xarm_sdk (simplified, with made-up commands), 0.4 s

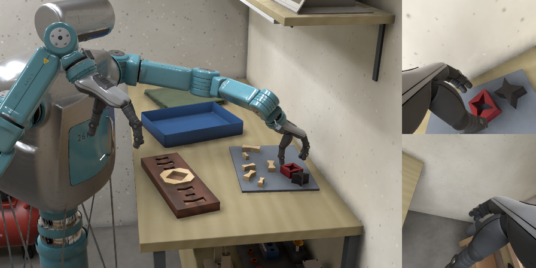R 462 -329 1154, 0 0 -100, 100 0 0, 96, tips 15 -12 123, 21 106 124, 4 106 125. L 700 294 884, 1 1 -100, -62 -79 -2, 64, tips 15 -8 125, 21 -86 126, 4 -87 125. Base. Camera 1051 -1198 1588, -38 84 -38, 91 41 1
right.set_servo_cartesian([461.9, -329.2, 1154.2, 180.0, 0.1, 90.0])
right.set_gripper_position(850)
right.move_thumb(15.0, -12.0, 123.1)
right.move_index(21.2, 105.6, 124.3)
right.move_middle(4.0, 106.3, 125.3)
left.set_servo_cartesian([699.7, 293.6, 883.7, -178.9, -0.1, -38.1])
left.set_gripper_position(564)
left.move_thumb(14.8, -7.6, 124.5)
left.move_index(21.3, -86.0, 125.6)
left.move_middle(4.3, -86.7, 125.5)
base.move(0.0, 0.0, 0.0)

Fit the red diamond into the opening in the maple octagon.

right.set_servo_cartesian([462.0, -329.3, 1154.1, 180.0, 0.0, 90.0])
left.set_servo_cartesian([700.6, 293.9, 869.5, -178.9, -0.1, -38.4])
left.set_gripper_position(563)
left.move_thumb(14.5, -6.8, 124.4)
left.move_index(21.4, -86.5, 125.6)
left.move_middle(4.3, -86.5, 125.4)
